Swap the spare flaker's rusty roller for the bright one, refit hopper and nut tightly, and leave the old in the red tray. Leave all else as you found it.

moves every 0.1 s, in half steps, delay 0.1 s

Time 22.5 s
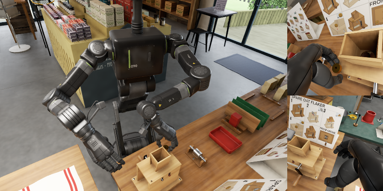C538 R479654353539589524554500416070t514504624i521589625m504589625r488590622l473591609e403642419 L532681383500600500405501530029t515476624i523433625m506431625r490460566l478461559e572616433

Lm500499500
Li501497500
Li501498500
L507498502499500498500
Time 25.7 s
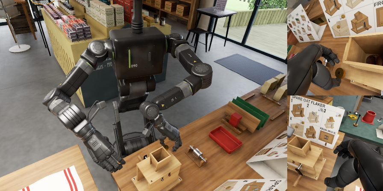C538 R479654354539589524554500416070t514504624i521589625m504589625r488590622l473591609e403642419 L536681382503600500405503530038t507483624i524431625m507430625r490460566l478461559e573613433

L447496487t511488500e449532492
L437498520t507488499e458536495
L473498543t500498500
L508496554t498501500
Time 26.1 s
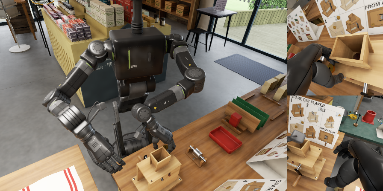C538 R479654353539589525554500416070t514504624i521589625m504589625r488590622l473591609e403642419 L528680380503600499405504530032t518473624i524430625m508423627r490460566l478461559e566618432

L512498564t497503500m498509498e532490506
L523500547m498511497e531466504
L556500510i498509499m499507498e543464508
L560498477i499510499m500501500
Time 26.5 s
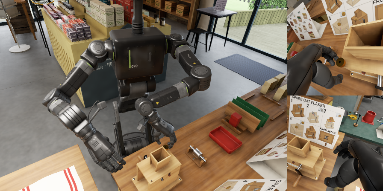C538 R480654353539589524554500416070t514504624i521589625m504589625r488590622l473591609e403642419 L532680388503600498405503530032t516476624i524427626m506432625r490460566l478461559e572615433

L524496464i500503500m500498501
L491498461i500499500
L496498453t504496500
L484498461t509493500
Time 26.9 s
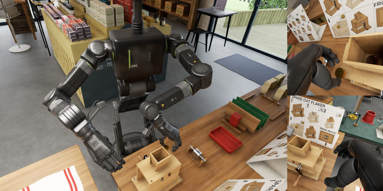C538 R479654354539589524554500416070t514504624i521589625m504589625r488590622l473591609e403642419 L536680381503600500405503530038t508484624i524431625m506431625r490460566l478461559e573613433

L448498491t507488500e449534492
L435498525t503491499e458536495
L473498543t499499500e499522503
L508498552t498502500e530500507
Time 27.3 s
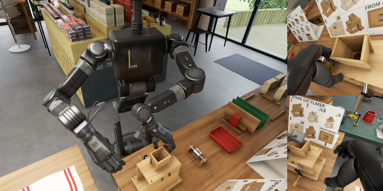C538 R479654353539589525554500416070t514504624i521589625m504589625r488590622l473591609e403642419 L528680379503600499404504529031t517474624i524430625m507425627r490460566l478461559e565618432

L509498563m499509497e532488506
L507498540501502502500m499510497e520472502
L516500492504502505500i499509499m500504499e511476500
L519498464503500508500i499511499m500500501e504484499
